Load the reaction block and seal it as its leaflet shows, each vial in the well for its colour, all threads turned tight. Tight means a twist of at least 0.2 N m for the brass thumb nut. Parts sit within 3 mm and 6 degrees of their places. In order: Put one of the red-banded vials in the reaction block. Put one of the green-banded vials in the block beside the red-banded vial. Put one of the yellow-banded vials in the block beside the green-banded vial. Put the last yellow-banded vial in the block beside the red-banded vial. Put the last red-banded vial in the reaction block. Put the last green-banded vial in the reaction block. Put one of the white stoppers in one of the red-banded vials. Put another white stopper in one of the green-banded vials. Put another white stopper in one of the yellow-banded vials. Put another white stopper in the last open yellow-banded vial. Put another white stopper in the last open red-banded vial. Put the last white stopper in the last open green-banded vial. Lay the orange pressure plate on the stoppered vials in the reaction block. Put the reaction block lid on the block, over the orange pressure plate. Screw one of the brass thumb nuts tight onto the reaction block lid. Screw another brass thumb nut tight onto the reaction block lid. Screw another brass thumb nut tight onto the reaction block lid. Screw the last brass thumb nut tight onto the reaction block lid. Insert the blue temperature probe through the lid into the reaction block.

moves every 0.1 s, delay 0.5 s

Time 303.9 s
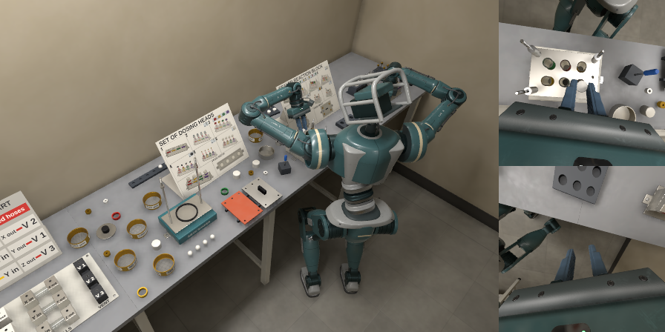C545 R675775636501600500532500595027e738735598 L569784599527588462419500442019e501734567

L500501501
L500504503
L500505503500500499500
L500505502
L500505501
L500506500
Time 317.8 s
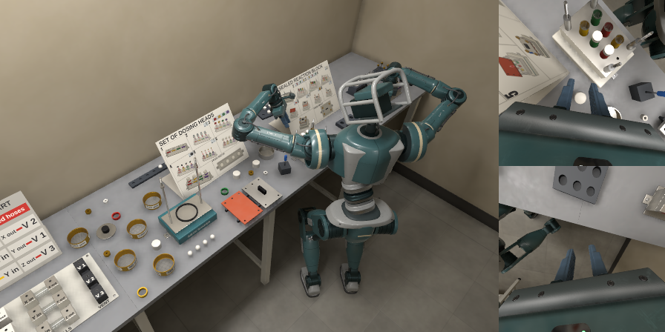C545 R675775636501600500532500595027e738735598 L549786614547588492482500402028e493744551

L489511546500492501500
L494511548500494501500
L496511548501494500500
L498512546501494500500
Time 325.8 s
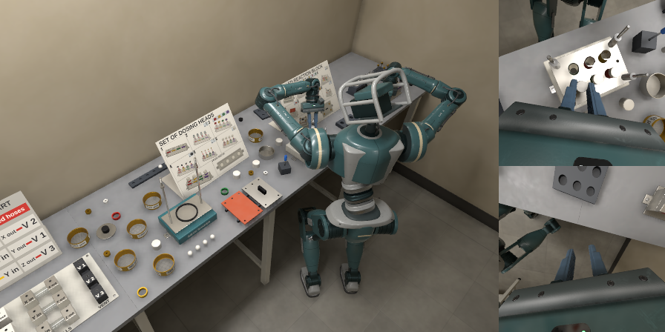C545 R675775636501600500532500595027e738735598 L582788611507588453401500485019e520731591

hold
hold
hold
hold
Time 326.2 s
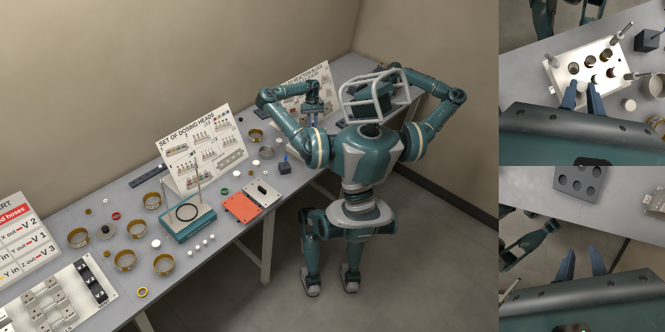C545 R675775636501600500532500595027e738735598 L582790611507588453401500485019e520732591

L500500500500500500510
L500500500500501499507
L500500500500501499505
L499493500500498500500
L497481501500495500500
L493477502500490500500
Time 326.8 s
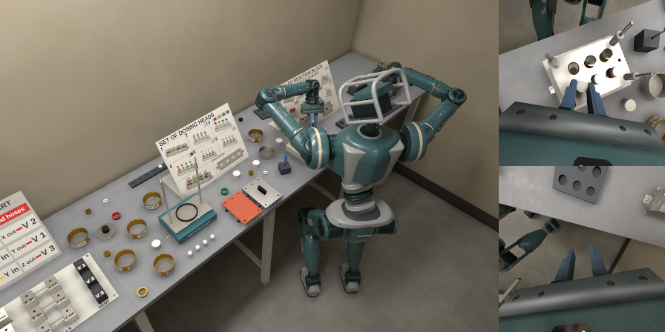C545 R675775636501600500532500595027e738735598 L582790611507588453401500485020e520732591

L490482502500485500500
L488486502500482500500
L488487503500482500500
L488487503499482500500
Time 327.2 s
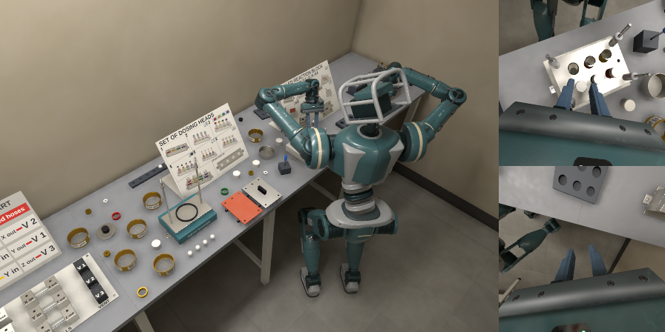C545 R675775636501600500532500595027e738735598 L582787611508588454401501484029e520731591

L488487503499481500500
L486487504500481501500
L485487504500481501500
L483487504500482500500e489498480
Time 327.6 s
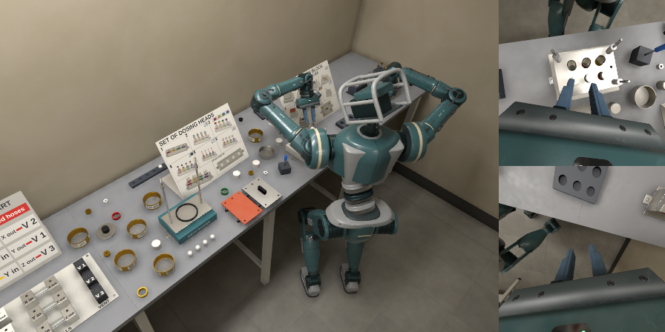C545 R675775636501600500532500595027e738735598 L578780612519588457408501462029e515729585

L481487505500482500500
L477487505500482500500
L472488506499482500500
L465488508500482500500
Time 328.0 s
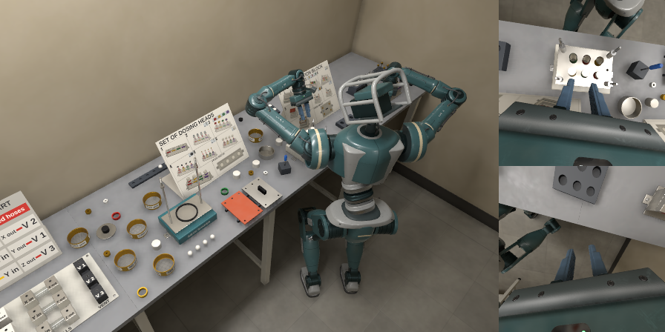C545 R675775636501600500532500595027e738735598 L572774614530588464422500437029e509729577

L458489509500483500500
L455491511500482500500
L456496515500482501500
L462502519500482501500e497502494
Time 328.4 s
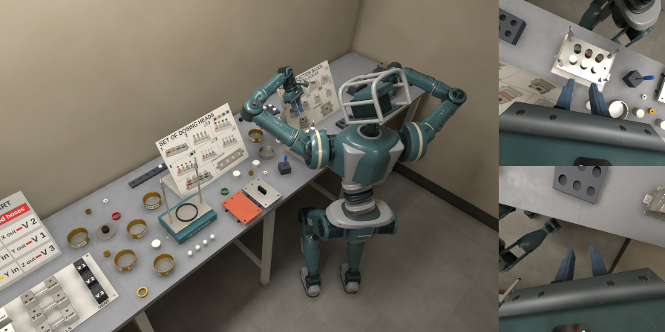C545 R675775636501600500532500595027e738735598 L563768616539588473443501418029e503730568

L467507522500482500500
L473513525500482500500
L479518528499481500500
L484522531500481501500
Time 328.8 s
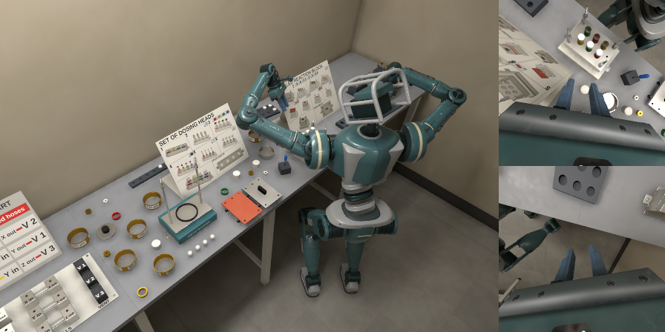C545 R675775636501600500532500595027e738735598 L545764620545588485467501406029e498734559

L487524532500482501500
L489525533500482500500
L490525534501481500500
L492525535501481500500
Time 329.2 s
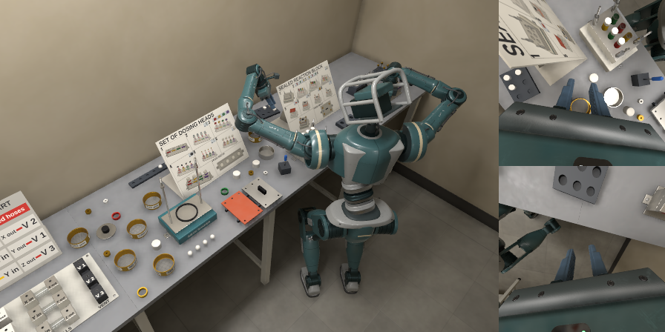C545 R675775636501600500532500595027e738735598 L531768630548588497494500400029e497735558

L493525537500481500500
L495525539500481500500e511500522
L498524540501482500500
L500522541501482500500
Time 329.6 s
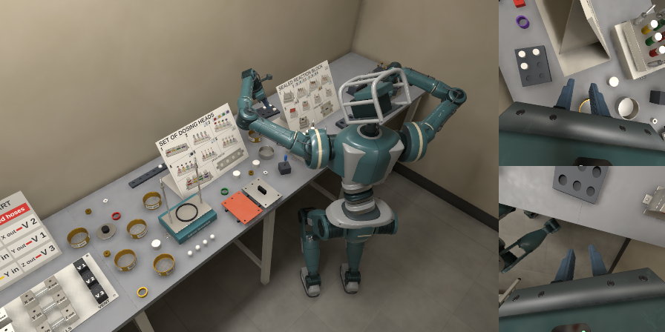C545 R675775636501600500532500595027e738735598 L525778644547588510522499402029e499737563

L502521541500482500500
L504521542500482500500
L505520542501483500500
L505516536501486500500
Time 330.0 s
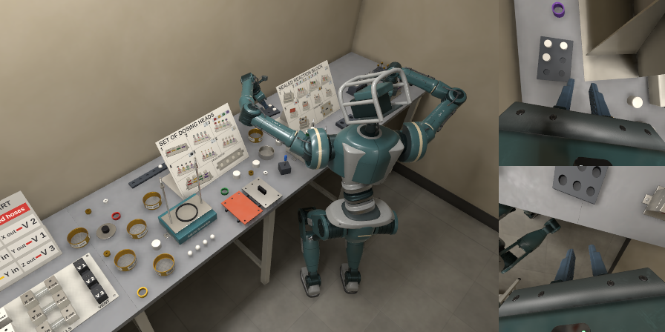C545 R675775636501600500532500595027e738735598 L522789660542588523549499413029e502738571

L505512527500489500500
L503507516500494500500
L502503507
L500501502501499500500
